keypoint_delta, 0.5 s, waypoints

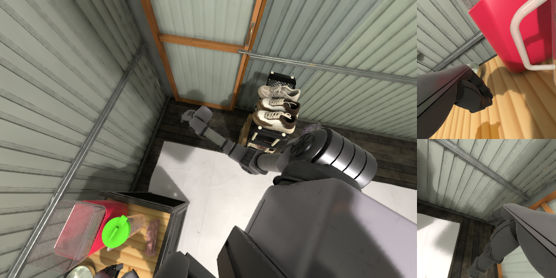R -120 795 407, 0 100 0, -82 0 57, 96, tips 15 -12 123, 26 105 124, 5 106 125, -16 106 122, -40 102 103. L -443 840 -334, 0 100 0, 100 0 -1, 0, tips 14 -42 124, 21 -52 126, 5 -51 125, -11 -50 122, -29 -52 109. Base. Head -55 69. Camera 912, 0 93 36, 100 0 0

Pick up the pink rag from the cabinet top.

R500500500 L536500515553501500447501501t500536501i503465501m500466501r497464500l494470502 B500500500
